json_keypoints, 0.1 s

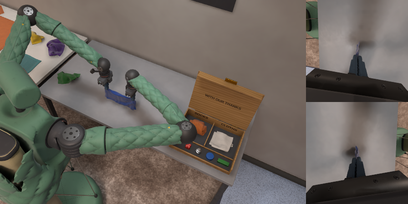R 617 -280 928, 0 0 -100, -100 5 0, 2. L 623 -73 930, 0 0 -100, 100 -4 0, 2. Base. Camera -353 -814 2258, 58 23 -78, 42 -91 4
{"right": {"points": [616.7, -280.2, 1048.1, 627.6, -280.6, 928.1, 605.6, -279.6, 928.1]}, "left": {"points": [623.4, -72.5, 1049.5, 634.1, -73.5, 929.5, 612.2, -72.7, 929.6]}, "base": [0.0, 0.0, 0.000]}

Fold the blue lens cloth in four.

{"right": {"points": [616.5, -280.3, 1047.7, 626.5, -280.5, 927.7, 606.5, -279.6, 927.7]}, "left": {"points": [623.5, -72.6, 1049.2, 633.2, -73.4, 929.2, 613.2, -72.6, 929.2]}}
